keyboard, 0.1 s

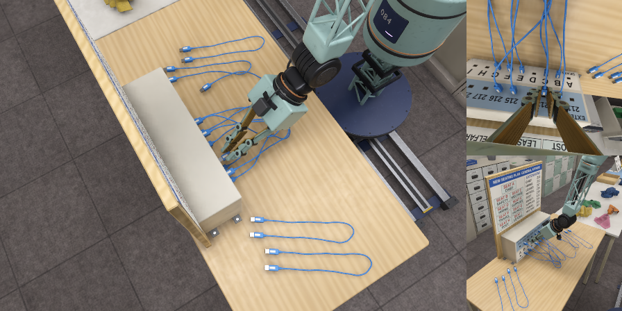R -25 935 347, -58 74 -34, 51 0 -86, 15. Camera 1093, -2 94 33, 100 2 0

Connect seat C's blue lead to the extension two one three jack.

> a1 s2 x15
